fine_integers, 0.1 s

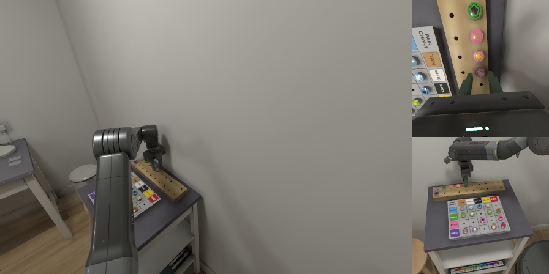R 609 -449 63, 0 0 -100, 1 -100 0, 35. Camera -107 -70 685, 58 -65 -49, -75 -67 0
60892,-44928,6317,-31398,-206,50,3471

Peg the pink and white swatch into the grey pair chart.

60931,-44950,4766,-31399,-204,50,3471
